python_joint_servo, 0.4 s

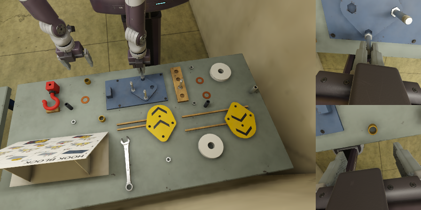R joints 35 28 36 120 1 -4 -36, 267 -334 147, 0 0 -100, 0 -100 0, 94. L joints -44 39 40 90 -1 10 39, 312 -54 101, 0 0 -100, -11 -99 0, 11. Torso joints 893. Base. Camera 818 -53 816, -39 6 -92, 17 99 0
right.servo_j([0.607, 0.496, 0.621, 2.088, 0.016, -0.063, -0.623])
right.gripper.move(0.094)
left.servo_j([-0.767, 0.686, 0.693, 1.578, -0.018, 0.180, 0.673])
left.gripper.move(0.011)
torso.move(0.893)
base.move(0.000, 0.000, 0.000)

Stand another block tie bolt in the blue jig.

right.servo_j([0.608, 0.496, 0.621, 2.088, 0.011, -0.063, -0.619])
left.servo_j([-0.770, 0.692, 0.691, 1.571, -0.008, 0.181, 0.667])
left.gripper.move(0.000)
